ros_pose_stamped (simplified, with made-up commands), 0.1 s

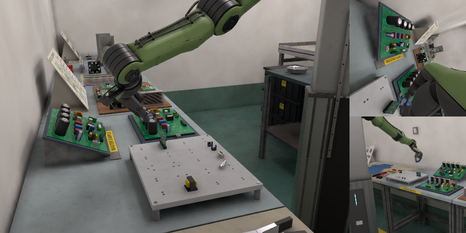R 283 -595 133, -44 36 -82, -63 -78 -1, 4, tips 15 33 124, 15 60 126, 6 44 63, -10 42 56. Base. Camera 1042 -278 414, -91 -27 -33, -28 96 -2
pose: {position: {x: 0.2828, y: -0.5950, z: 0.1330}, orientation: {x: -0.901, y: 0.317, z: 0.280, w: 0.102}}
gripper: {position: 0.0040}
thumb: {thumb_x: 0.0148, thumb_y: 0.0330, thumb_z: 0.1242}
index: {index_x: 0.0155, index_y: 0.0598, index_z: 0.1257}
middle: {middle_x: 0.0065, middle_y: 0.0442, middle_z: 0.0633}
ring: {ring_x: -0.0098, ring_y: 0.0421, ring_z: 0.0557}
base: {forward: 0.0000, left: 0.0000, turn_left: 0.000}

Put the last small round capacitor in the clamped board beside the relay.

pose: {position: {x: 0.2822, y: -0.5947, z: 0.1336}, orientation: {x: -0.900, y: 0.317, z: 0.280, w: 0.102}}
gripper: {position: 0.0000}
thumb: {thumb_x: 0.0170, thumb_y: 0.0529, thumb_z: 0.1172}
index: {index_x: 0.0185, index_y: 0.0401, index_z: 0.1183}
middle: {middle_x: 0.0064, middle_y: 0.0442, middle_z: 0.0632}
base: {forward: 0.0000, left: 0.0000, turn_left: -0.007}
